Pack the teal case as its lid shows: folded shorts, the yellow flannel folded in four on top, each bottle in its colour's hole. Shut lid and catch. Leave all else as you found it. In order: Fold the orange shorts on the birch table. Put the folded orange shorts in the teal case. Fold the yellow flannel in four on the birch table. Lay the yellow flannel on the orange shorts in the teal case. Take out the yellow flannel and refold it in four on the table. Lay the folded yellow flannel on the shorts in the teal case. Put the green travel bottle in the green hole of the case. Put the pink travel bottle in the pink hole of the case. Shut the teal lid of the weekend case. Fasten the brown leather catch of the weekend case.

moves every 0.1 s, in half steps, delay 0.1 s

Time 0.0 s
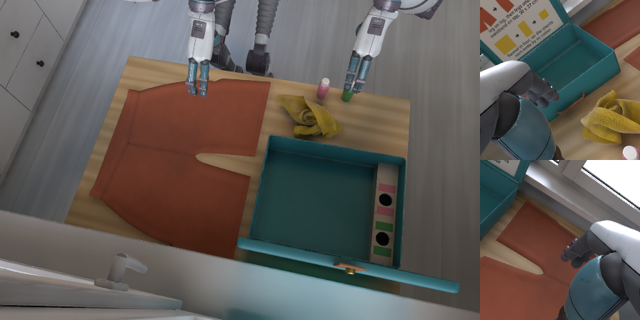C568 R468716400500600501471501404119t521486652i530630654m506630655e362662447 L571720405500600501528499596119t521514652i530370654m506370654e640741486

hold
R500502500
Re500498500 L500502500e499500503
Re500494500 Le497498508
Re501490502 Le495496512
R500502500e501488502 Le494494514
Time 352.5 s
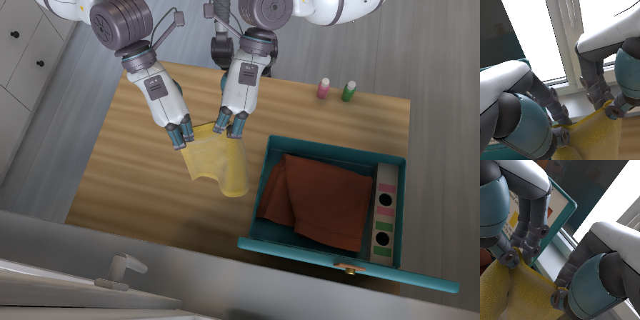C568 R462680335510599493536490407000t521551651i525572655m505569653e364622443 L483679339469594487498513599000t524446651i534431654m505434652e602644428

hold
hold
hold
hold
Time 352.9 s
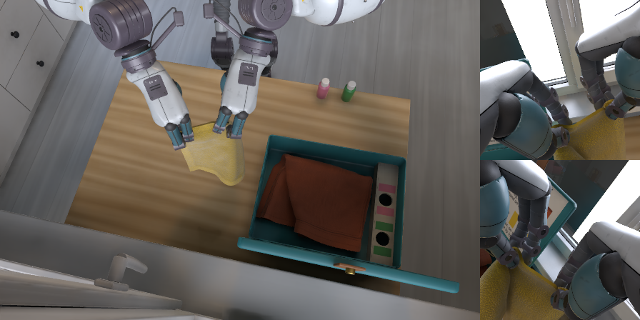C568 R462680335510599493536490407000t521551651i525572655m505569653e364622443 L483679339469594486498513599000t524446651i534430654m505434652e602644428

hold
hold
hold
hold
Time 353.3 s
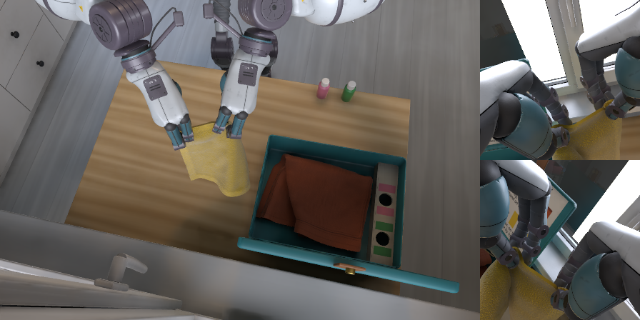C568 R462680335510599493536490407000t521551651i525572655m505569653e364622443 L483679339469594486498514599000t524446651i534431654m505434652e602644428

hold
hold
hold
hold
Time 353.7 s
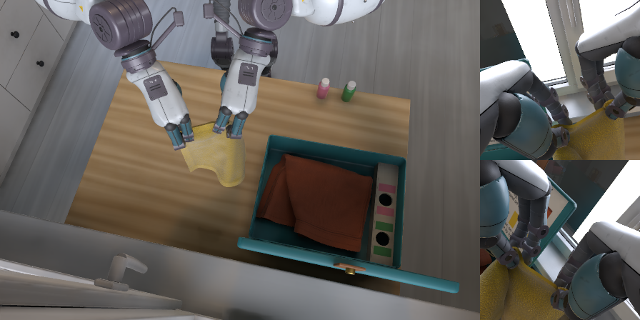C568 R462680335510599493536490407000t521551651i525572655m505569653e364622443 L483679339469594486498514599000t524446651i534431654m505434652e602644428

hold
hold
hold
hold
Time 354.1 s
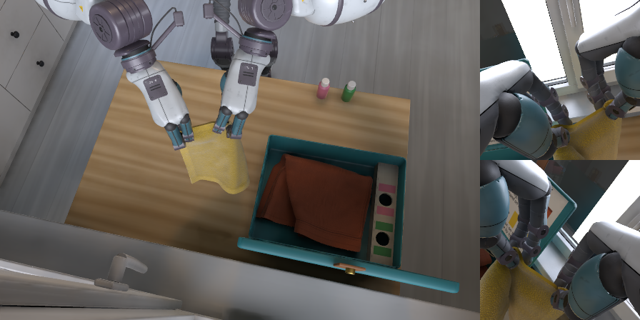C568 R462680335510599493536490407000t521551651i525572655m505569653e364622443 L483679339469594486498514599000t524446651i534431654m505434652e602644428

hold
hold
hold
hold
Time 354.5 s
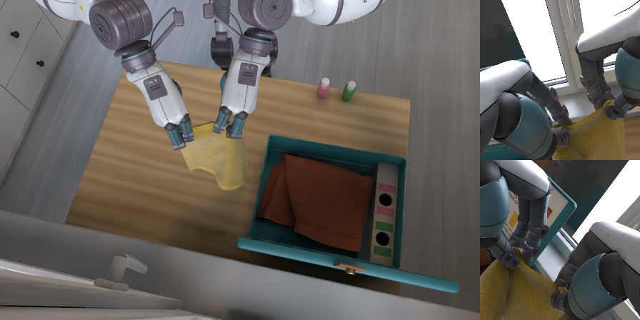C568 R462680335510599493536490407000t521551651i525572655m505569653e364622443 L483679339469594486498514599000t524446651i534430654m505434652e602644428

hold
hold
hold
hold
